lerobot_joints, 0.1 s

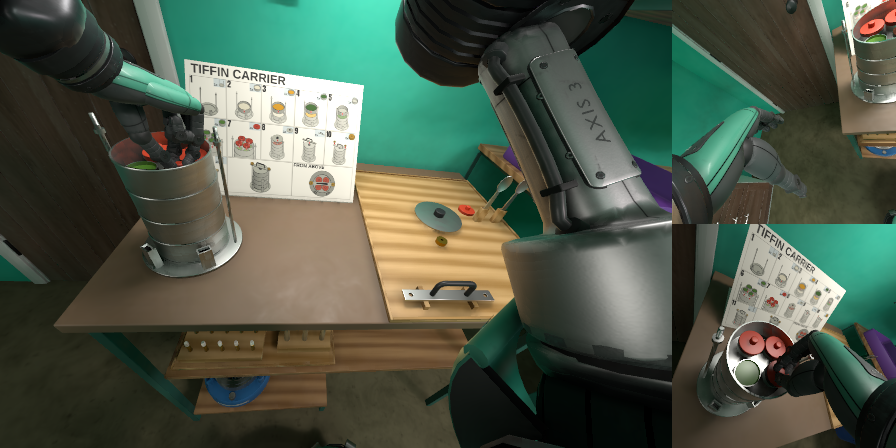R joints 142 12 -113 86 93 -100 118, 566 -60 201, 2 -3 -100, 57 -82 4, 1, tips 15 39 124, 24 53 126, 5 58 126, -10 43 56, -22 42 51. L joints 104 72 -52 127 82 -98 51, 458 244 247, 0 0 -100, -100 0 0, 96, tips 15 12 123, 21 -106 124, 4 -106 125, -13 -107 122, -28 -104 102. Torso joints 149. Base. Head -35 29. Camera 185 -52 393, 57 -50 -66, -56 -82 15
{"right_j1.pos": 142.2, "right_j2.pos": 12.5, "right_j3.pos": -113.2, "right_j4.pos": 86.1, "right_j5.pos": 93.2, "right_j6.pos": -100.2, "right_j7.pos": 117.7, "right_grip.pos": 1, "right_thumb_x.pos": 14.8, "right_thumb_y.pos": 39.3, "right_thumb_z.pos": 124.0, "right_index_x.pos": 23.8, "right_index_y.pos": 52.7, "right_index_z.pos": 125.7, "right_middle_x.pos": 5.2, "right_middle_y.pos": 57.9, "right_middle_z.pos": 125.6, "right_ring_x.pos": -10.3, "right_ring_y.pos": 42.6, "right_ring_z.pos": 56.0, "right_little_x.pos": -21.7, "right_little_y.pos": 41.6, "right_little_z.pos": 51.2, "left_j1.pos": 104.1, "left_j2.pos": 72.0, "left_j3.pos": -52.2, "left_j4.pos": 126.8, "left_j5.pos": 82.2, "left_j6.pos": -97.8, "left_j7.pos": 50.6, "left_grip.pos": 100, "left_thumb_x.pos": 15.1, "left_thumb_y.pos": 12.0, "left_thumb_z.pos": 123.1, "left_index_x.pos": 21.1, "left_index_y.pos": -105.7, "left_index_z.pos": 124.2, "left_middle_x.pos": 4.0, "left_middle_y.pos": -106.2, "left_middle_z.pos": 125.3, "left_ring_x.pos": -12.5, "left_ring_y.pos": -106.9, "left_ring_z.pos": 121.5, "left_little_x.pos": -28.1, "left_little_y.pos": -104.4, "left_little_z.pos": 102.2, "t1.pos": 148.5, "forward.pos": 0.0, "left.pos": 0.0, "turn_left.pos": 0.0, "pan.pos": -35.1, "tilt.pos": 29.4}

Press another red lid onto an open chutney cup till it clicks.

{"right_j1.pos": 142.3, "right_j2.pos": 12.9, "right_j3.pos": -113.3, "right_j4.pos": 86.3, "right_j5.pos": 93.1, "right_j6.pos": -100.1, "right_j7.pos": 117.4, "right_grip.pos": 0, "right_thumb_x.pos": 16.3, "right_thumb_y.pos": 54.8, "right_thumb_z.pos": 118.3, "right_index_x.pos": 21.6, "right_index_y.pos": 44.5, "right_index_z.pos": 122.6, "right_middle_x.pos": 5.8, "right_middle_y.pos": 48.4, "right_middle_z.pos": 121.3, "right_ring_x.pos": -10.5, "right_ring_y.pos": 42.9, "right_ring_z.pos": 55.8, "right_little_x.pos": -21.3, "right_little_y.pos": 41.6, "right_little_z.pos": 51.2, "left_j1.pos": 104.0, "left_j2.pos": 72.0, "left_j3.pos": -52.2, "left_j4.pos": 126.9, "left_j5.pos": 82.2, "left_j6.pos": -97.8, "left_j7.pos": 50.6, "left_grip.pos": 100, "left_thumb_x.pos": 15.1, "left_thumb_y.pos": 12.0, "left_thumb_z.pos": 123.1, "left_index_x.pos": 21.1, "left_index_y.pos": -105.7, "left_index_z.pos": 124.2, "left_middle_x.pos": 4.0, "left_middle_y.pos": -106.2, "left_middle_z.pos": 125.3, "left_ring_x.pos": -12.5, "left_ring_y.pos": -106.9, "left_ring_z.pos": 121.5, "left_little_x.pos": -28.1, "left_little_y.pos": -104.4, "left_little_z.pos": 102.2, "t1.pos": 148.6, "forward.pos": 0.0, "left.pos": 0.0, "turn_left.pos": 0.0, "pan.pos": -35.0, "tilt.pos": 29.4}
